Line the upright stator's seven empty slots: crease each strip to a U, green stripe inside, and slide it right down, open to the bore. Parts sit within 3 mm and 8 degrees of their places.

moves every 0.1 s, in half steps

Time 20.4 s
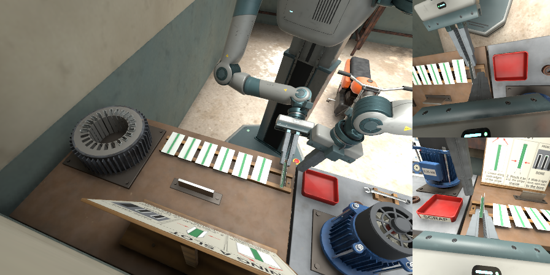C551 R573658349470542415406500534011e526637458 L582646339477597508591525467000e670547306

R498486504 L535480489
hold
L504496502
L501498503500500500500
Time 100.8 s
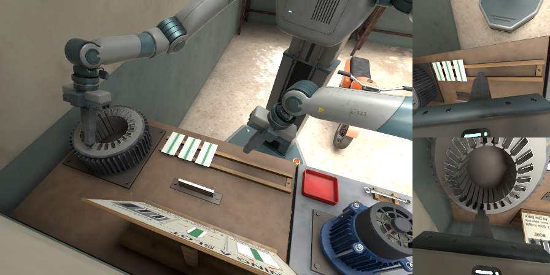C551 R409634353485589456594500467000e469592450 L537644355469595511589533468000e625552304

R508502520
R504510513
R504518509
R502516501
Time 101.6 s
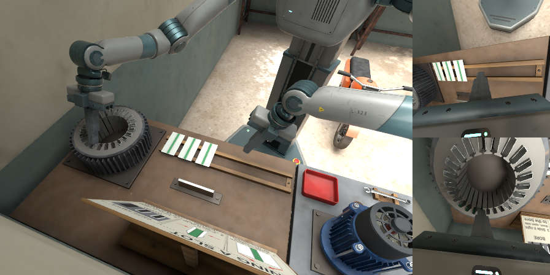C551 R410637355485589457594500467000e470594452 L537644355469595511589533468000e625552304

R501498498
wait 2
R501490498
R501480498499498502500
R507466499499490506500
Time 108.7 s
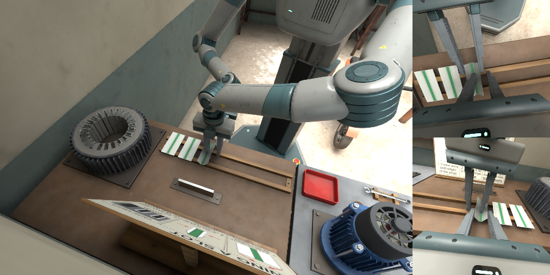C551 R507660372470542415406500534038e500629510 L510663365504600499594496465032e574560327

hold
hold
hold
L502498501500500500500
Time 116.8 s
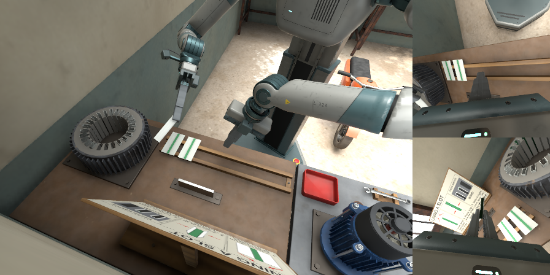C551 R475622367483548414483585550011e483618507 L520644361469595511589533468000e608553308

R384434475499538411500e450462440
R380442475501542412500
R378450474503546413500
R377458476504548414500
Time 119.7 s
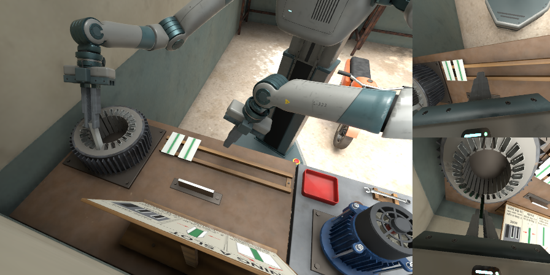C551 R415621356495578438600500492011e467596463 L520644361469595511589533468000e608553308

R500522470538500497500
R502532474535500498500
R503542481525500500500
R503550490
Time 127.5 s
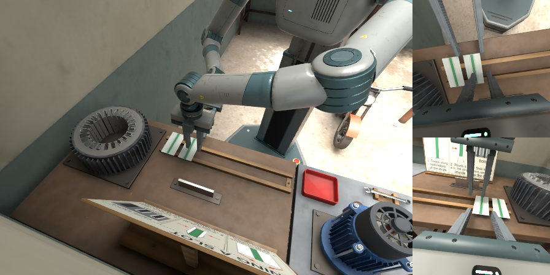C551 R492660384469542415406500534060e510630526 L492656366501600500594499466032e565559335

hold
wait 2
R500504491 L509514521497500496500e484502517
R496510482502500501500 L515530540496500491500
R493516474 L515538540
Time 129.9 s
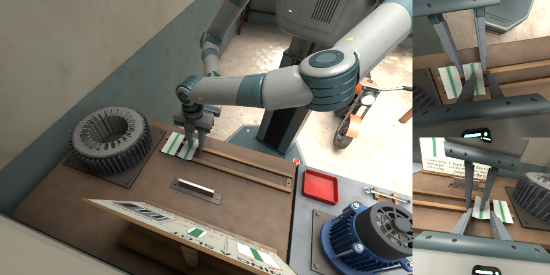C551 R490662378469543415406500534050e508631520 L493663371504600499594496466032e562562340

R503482499500500500495
Re498500499
R503492499500500500495
R502496501
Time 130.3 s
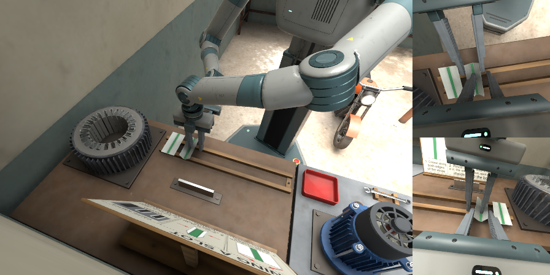C551 R490660378469543415406500534041e508631520 L493663371504600499594496466032e562562340

R500498500500500500497
hold
hold
hold
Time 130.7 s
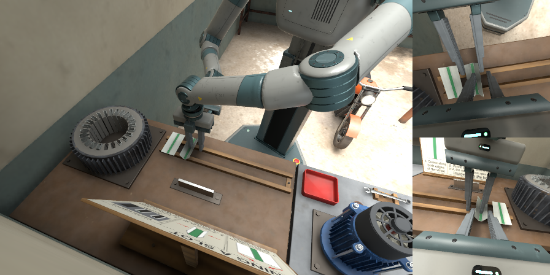C551 R490660378469543415406500534038e508631520 L493663371504600499594496466032e562562340

hold
L503498499500500500500
hold
hold
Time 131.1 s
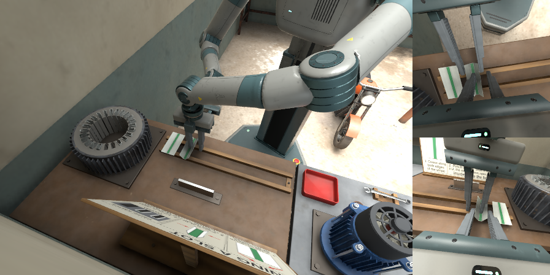C551 R490660378469543415406500534038e508631520 L493663371504600499594496466032e562562340

hold
hold
R504506502500500500504 L504502500
R504514502 L504506500499500497500
R504520500
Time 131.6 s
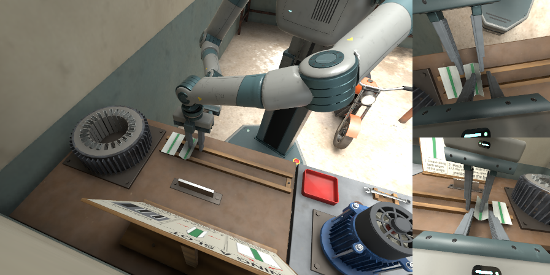C551 R490661378469542415406500534042e508631520 L493663371504600499594495466032e562562340

R504520500 L504502500
R502516501 L504490502
L504478502
L502462501
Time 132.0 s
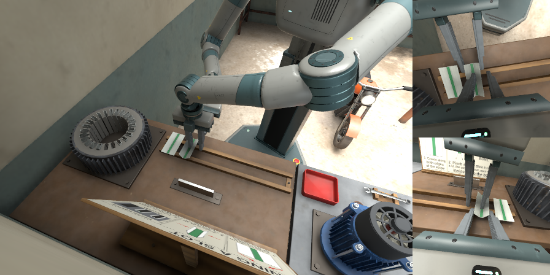C551 R490664378469543415406500534042e510632520 L494662371505600498594495466032e562562340

R503498499499500502492 L499452502499500502492
L488456505502500505500
L477468510503500511492
R502496501500500500492 L470482509504500509500
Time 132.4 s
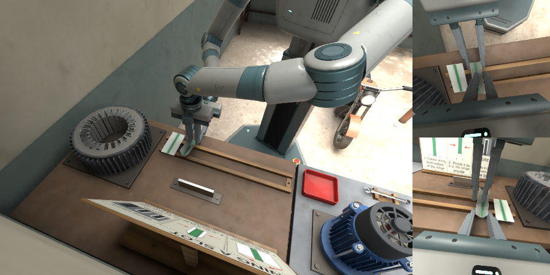C551 R490664378469542415406500534026e510632520 L491655372502600499594498466016e562558338

R502494501 L474492507502500505493
R502494501500500500492 L486498506
L495500504500500500497
hold
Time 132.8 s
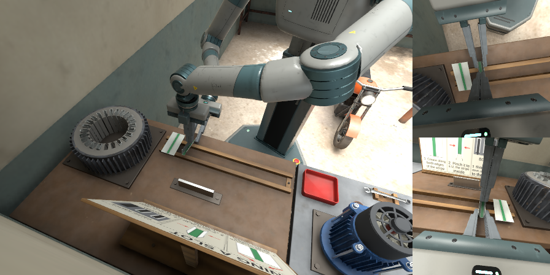C551 R490663378469542415406500534018e510632520 L488655373501600500594499466000e561558340

R503498499500500500494 L503498499
R503498499
hold
R502496501 L502506501
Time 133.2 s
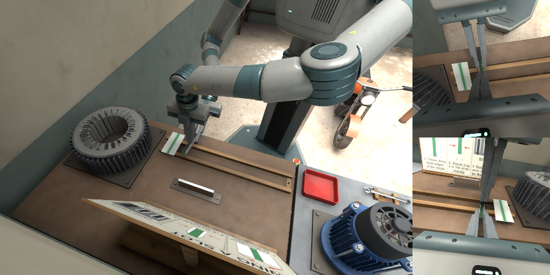C551 R490663378469542415406500534012e510632520 L488655373501600500594499466000e561558340

R502494501 L502514501
L502520501e499508506
L503518499
L504512500
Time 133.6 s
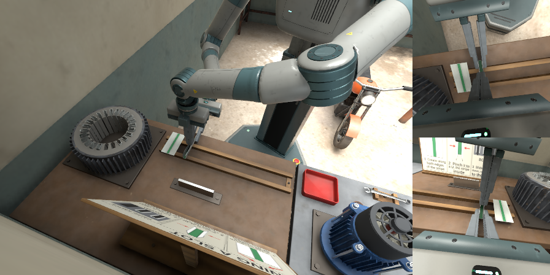C551 R490663378469542415406500534012e509632521 L488658373501600500594499466000e560560341

L504506500
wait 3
R503498499
hold
hold
R501498498500500500495
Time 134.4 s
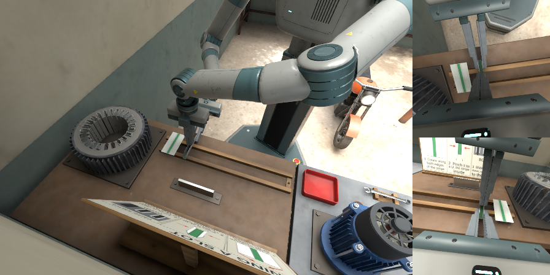C551 R490663378469542415406500534013e509632520 L488658373500600500594500466000e560560341

hold
hold
hold
R503498499500500500496
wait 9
R503498499500500500510
R503498499500500500504
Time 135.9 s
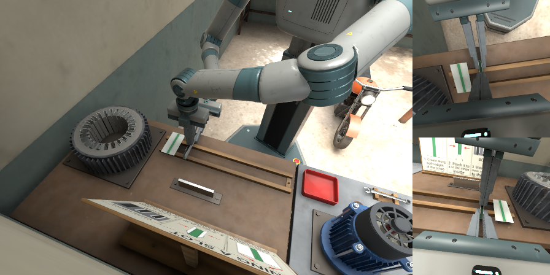C551 R490663378469543415406500534010e509632520 L488658373501600500594499466000e560560341

hold
hold
hold
hold
R500500500499500502497
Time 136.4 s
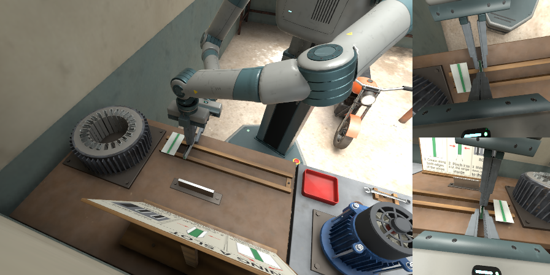C551 R490663378469543415406500534014e509632520 L488658373500600500594500466000e560560341

hold
R503500499
hold
hold
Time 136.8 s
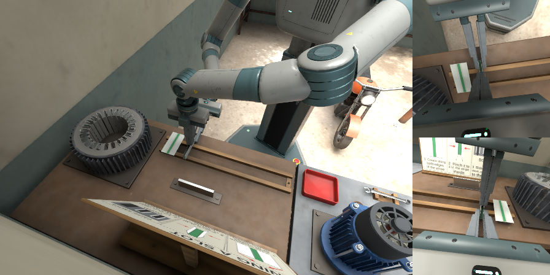C551 R490663378469542415406500534011e510632520 L488658373500600500594500466000e560560341

hold
L504490500503500504500
R503496499 L508476497503500508500
R502488501 L520458492507500517500
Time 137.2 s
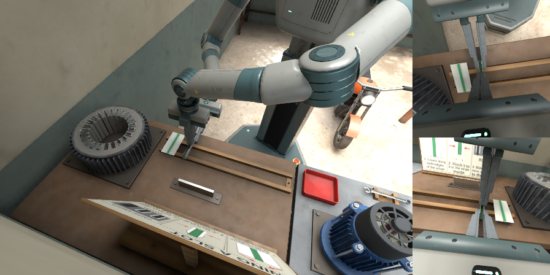C551 R490663378469542415406500534011e510632520 L488657373499600501594501466000e561559339

R504480502 L536444487508500527500
R504472502 L557440478512500533500
R505468503 L571444476514500537500
R504470502 L571454476515500532500e624488409
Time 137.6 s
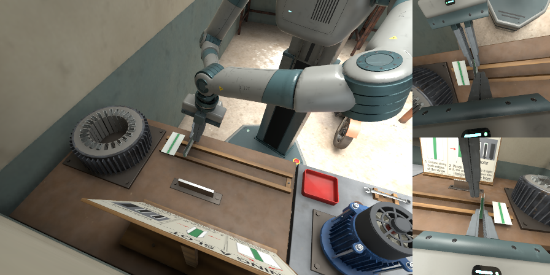C551 R491659378469542415406500534011e508631521 L496648370481598506592519466000e577554324

R503476504 L560466480511500526500e606494431
R501484503 L538480488507500517500e565500462
R501492503 L521492495e532502483
hold
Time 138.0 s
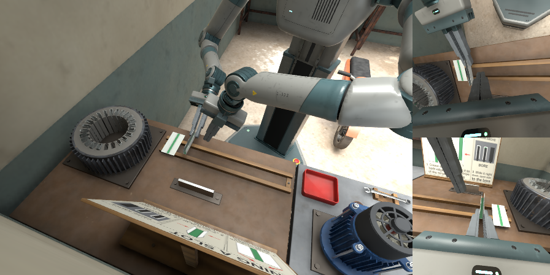C551 R491656378469542415406500534011e507630521 L503644367470595511589532468000e591554315

hold
hold
hold
R497478501499502488500
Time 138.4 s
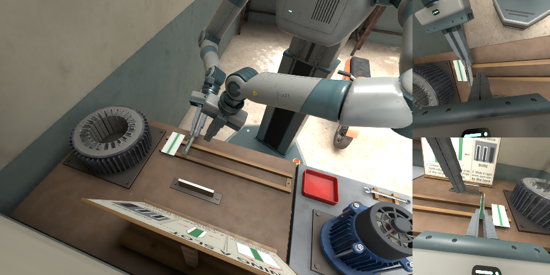C551 R491656378469542415406500534011e507630521 L504644367469595511589533468000e591554315

R488454501497504476500
R476430499493508458500e443470493
R469418495491510443500e433464490
R459410492490516429500
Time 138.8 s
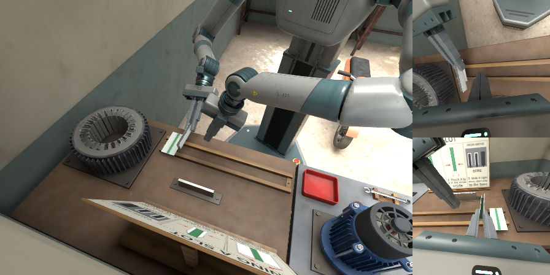C551 R486645378476546414411525538011e499626520 L504644367469595511589533468000e591553315

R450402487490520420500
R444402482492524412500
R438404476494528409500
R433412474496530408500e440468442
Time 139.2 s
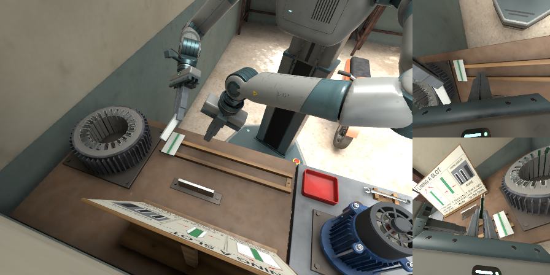C551 R476629375489551415442566547011e486619515 L504644367469595511589533468000e591554315

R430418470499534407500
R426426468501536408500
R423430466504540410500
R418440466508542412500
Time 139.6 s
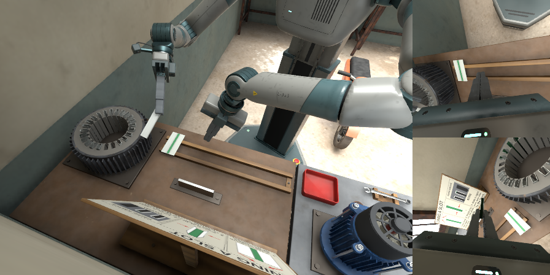C551 R463617369499556417495583555011e478614504 L504644367469595511589533468000e591554315

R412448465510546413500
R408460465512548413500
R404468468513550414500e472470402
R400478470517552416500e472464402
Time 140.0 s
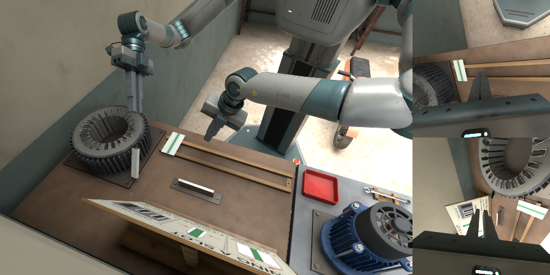C551 R446611363507560420551567554011e473610489 L504644367469595511589532468000e591554315

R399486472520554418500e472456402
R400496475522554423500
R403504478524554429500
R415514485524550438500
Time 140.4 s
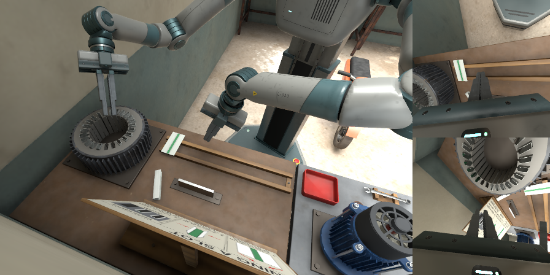C551 R429610359512565425588527538011e468602474 L504644367469595511589532468000e591553315

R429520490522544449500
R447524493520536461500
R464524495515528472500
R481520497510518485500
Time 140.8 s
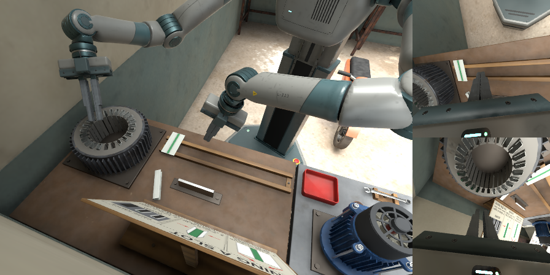C551 R420615358514570430598501521011e465595465 L504644367469595511589533468000e591553315

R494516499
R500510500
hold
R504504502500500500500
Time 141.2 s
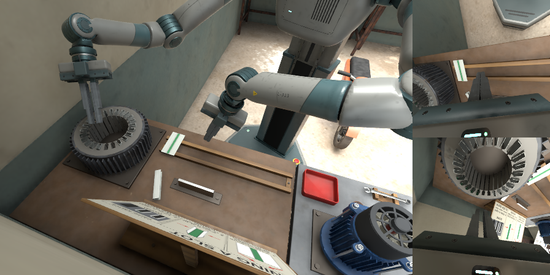C551 R419617357513571431598500518011e466595464 L504644367469595511589533468000e591553315

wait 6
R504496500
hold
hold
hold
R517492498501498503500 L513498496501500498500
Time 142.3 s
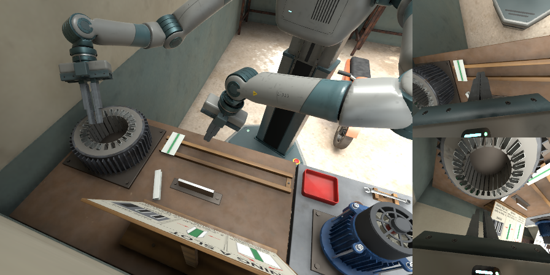C551 R419617358513571431598500518011e466595464 L504644367469595511589533468000e591553315

R532488494504496505500 L528496490499500497509
R551486488508492511500 L552494478498500495500
R566486482513486518500 L576492467496500491506
R578492476522478527500 L600492455496500487500e561472469
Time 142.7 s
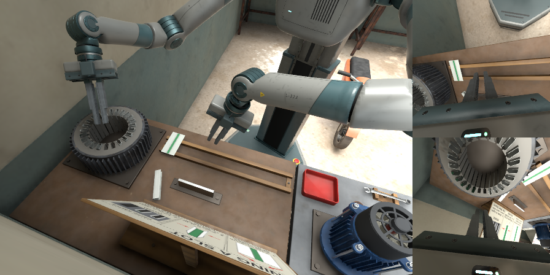C551 R426616356512574434597504522011e466596464 L510644364472595510590530468015e596552312

R586496470529470535509 L617490449495500484509
R587504467535464541500 L632488443494500481500
R587510464538460545518 L641488438494500481508
R584518465538458547500 L646488437493500478500e600464469
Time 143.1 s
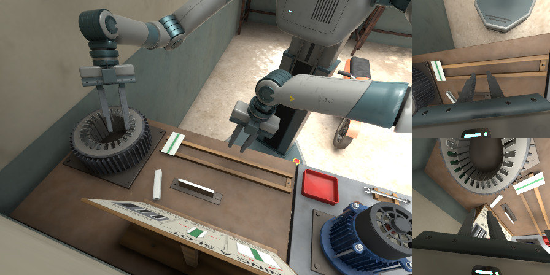C551 R440616350505587451588519543038e467592456 L531642355481598507592520467032e611547306

R578524467540458548518 L649488436493500478500e602464474
R573530468539458550500 L643488439493500478500e596466480
R568534470539458550518 L634488442494500481500e596468485
R564540473539458550500 L619488450495500484500e586474491
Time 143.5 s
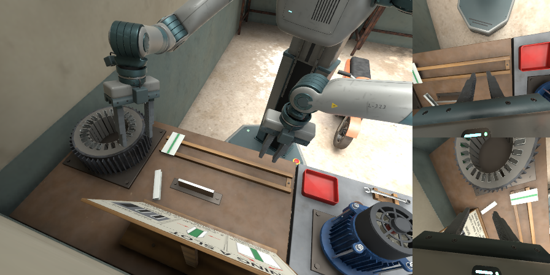C551 R452622345487595471567529568074e470588443 L555640344492600503594509466032e628541302

R560544473541458551519 L602490456494500486500
R554548474541458551500 L578490468496500487500
R551554475539458550520 L554494479
R544560476540458548500 L528496490
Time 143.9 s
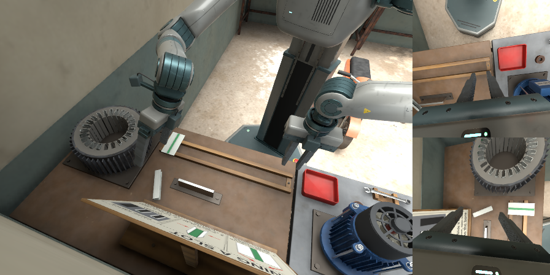C551 R461629340467593487542528586107e477585431 L569639338498600501594502466032e640538302

R541566478540458548500
R534570479538460547503
R528574481533462544500 L501498503
R519572485528468537500
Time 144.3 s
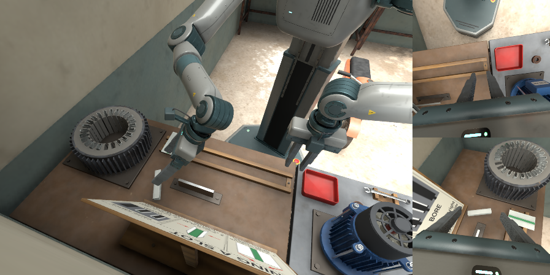C551 R468642335441580497511511599116e487586420 L571639337500600501594501466032e641538302

R510568489523474530500
R501558494517482520500
R494548499510488512500
R488534501
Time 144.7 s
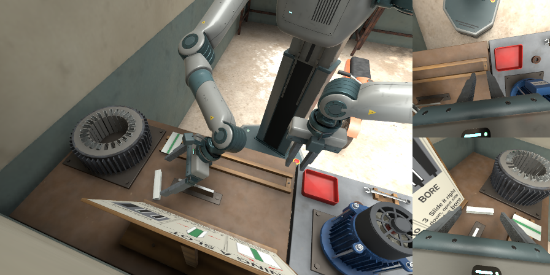C551 R469653333430571498497500600116e494590416 L571639337500600501594500466032e641538302

R486524502
R488512501
R492508503500500500500
hold
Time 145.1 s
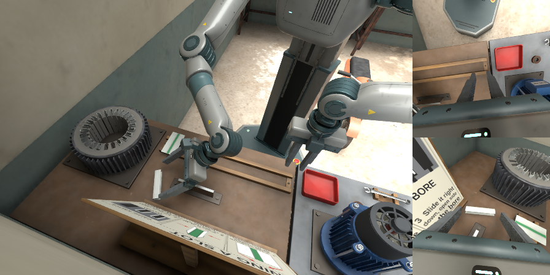C551 R467657333429571498496500600116e495591416 L571639337500600501594500466032e641538302

hold
hold
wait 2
R498498504 L498498504
R495498504
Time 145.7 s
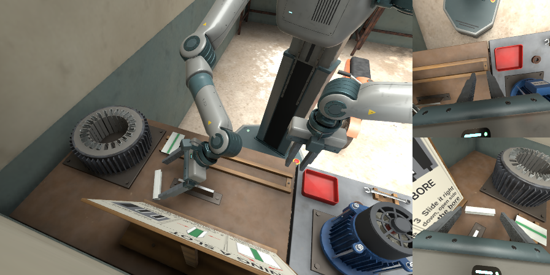C551 R467657333429571498496499600116e495591416 L571639337500600501594500466032e641538302

hold
L498498504
hold
hold
hold
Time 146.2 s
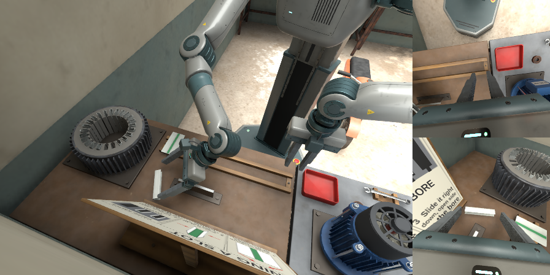C551 R466657334429571498496499600116e495591416 L571639337500600501594500466032e641538302

R500506504499494502500
R496512507497490501500
R487522507
R478526504
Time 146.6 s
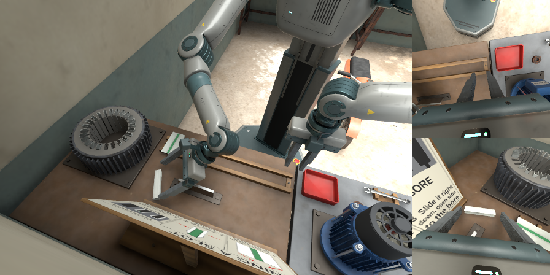C551 R465659334429570494492500600116e493592419 L571639337500600501594500466032e641538302

R477526501
R479522500 L501498503
R484514501
R487510502
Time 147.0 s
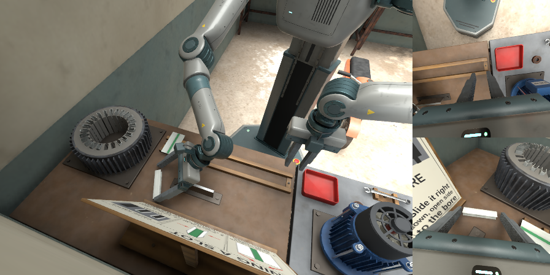C551 R461663334429570494492500600116e494593419 L571639337500600501594500466032e641538302

R492504503
R496502503
hold
hold
R499498502500500500496
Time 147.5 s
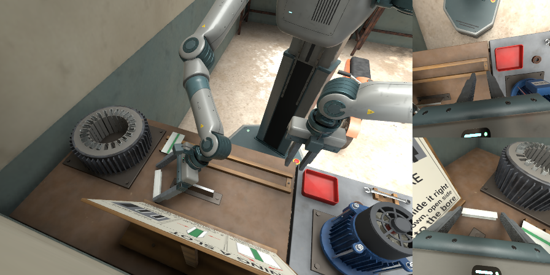C551 R461664334429570494492500600116e494593419 L571639337500600501594500466032e641538302

hold
hold
R500496504500500500496
hold
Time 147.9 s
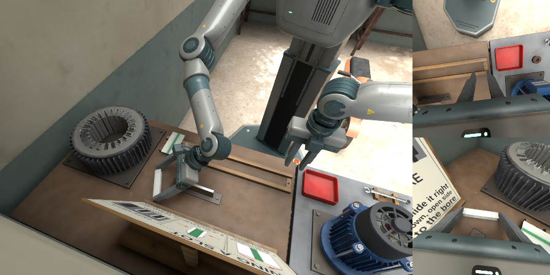C551 R461664333429570494492500600108e494593419 L571639337500600501594500466032e641538302

R500498504500500500496
R501498503
R501498503500500500496
hold
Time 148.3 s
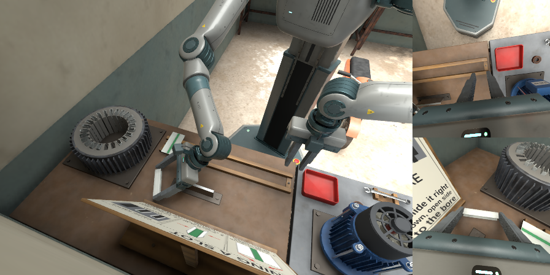C551 R461664334429570494492500600105e494593419 L571639337500600501594500466032e641538302

hold
hold
R501492503
R505484503
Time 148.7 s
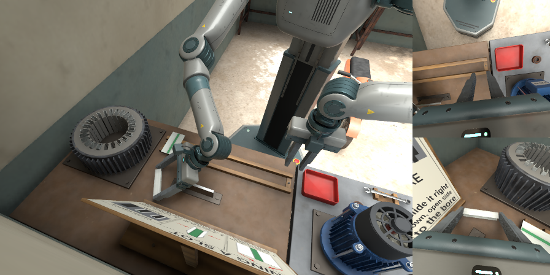C551 R461664334429570494492500600105e494593419 L571639337500600501594500466032e641538302

R512466504
R518448505
R520434504
R520428504
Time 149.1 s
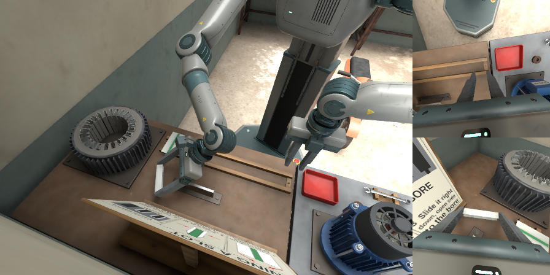C551 R464656334429570494491500600105e492591419 L571639337500600501594500466032e641538302

R516436504
R509452505
R504474505
hold
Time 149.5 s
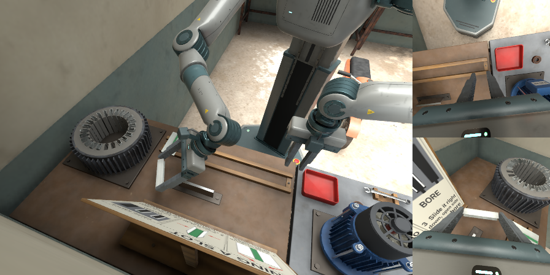C551 R465648334429571494492500600105e489588419 L571639337500600501594500466032e641538302

R501494503
hold
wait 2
R503494508499502493500
R504488513497504485500
